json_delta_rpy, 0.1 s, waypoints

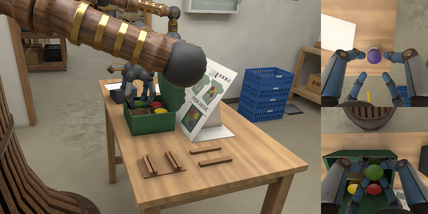R 482 42 89, 0 0 -100, 72 70 0, 50, tips 0 -36 178, 35 0 179, 0 33 179, -34 0 179. L 820 537 125, 0 0 -100, -69 72 0, 75, tips 0 47 179, 47 0 179, 0 -47 179, -47 0 179. Base. Camera 254 -880 505, 31 85 -42, 95 -32 4

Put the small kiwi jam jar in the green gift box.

{"right": {"position": {"x": -1.4, "y": 1.0, "z": -12.8}, "rotation": {"roll": 0.0, "pitch": -0.4, "yaw": 0.1}, "grip": 0.18, "thumb": {"thumb_x": 0.0, "thumb_y": 7.8, "thumb_z": -3.3}, "index": {"index_x": -15.8, "index_y": 0.6, "index_z": -6.6}, "middle": {"middle_x": -0.1, "middle_y": -13.3, "middle_z": -5.3}, "ring": {"ring_x": 16.0, "ring_y": 1.5, "ring_z": -7.0}}, "left": {"position": {"x": 0.0, "y": -0.2, "z": 0.0}, "rotation": {"roll": -0.2, "pitch": -0.4, "yaw": 0.1}, "thumb": {"thumb_x": 0.0, "thumb_y": -0.2, "thumb_z": 0.0}, "index": {"index_x": 0.1, "index_y": 0.1, "index_z": 0.0}, "middle": {"middle_x": -0.1, "middle_y": -0.1, "middle_z": -0.1}, "ring": {"ring_x": -0.3, "ring_y": 0.0, "ring_z": 0.1}}, "base": {"forward": -0.4, "left": 0.0, "turn_left": 0.0}}
